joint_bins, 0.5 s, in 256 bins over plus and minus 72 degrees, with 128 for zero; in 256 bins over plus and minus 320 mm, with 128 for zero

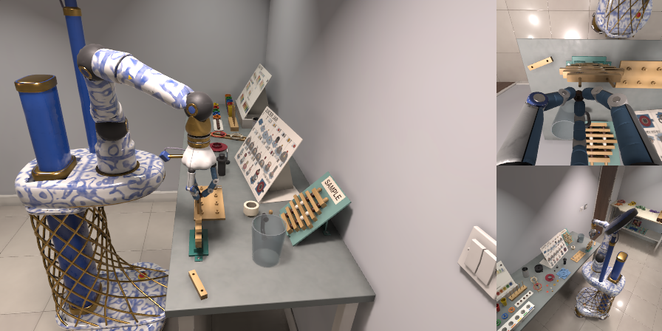R joints 87 36 55 88 -32 72 -88, 372 -380 210, -1 -1 -100, 49 87 -1, 12, tips 0 -15 146, 11 7 146, -12 8 145. Torso joints 573. Base. Camera 375 -1176 701, 15 88 -45, 99 -14 5

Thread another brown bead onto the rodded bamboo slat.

130 130 129 133 125 123 131 0 128 128 128 128 128 128 128 128 128 128 128 128 128
